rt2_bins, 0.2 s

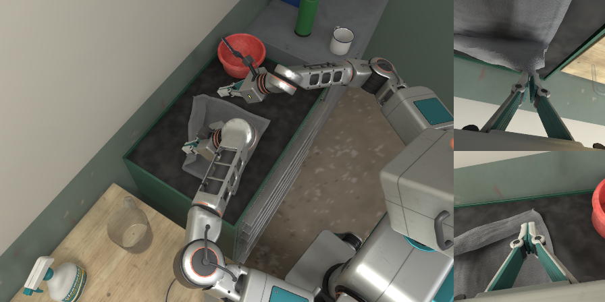R 774 -89 120, 74 23 -64, 29 -96 -1, 0. L 705 146 119, 63 18 -76, -29 96 -1, 3. Camera 241 485 1126, 32 -36 -88, -74 -67 0

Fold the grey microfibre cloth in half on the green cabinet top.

0 128 128 128 129 128 128 254 128 127 128 128 128 128 250
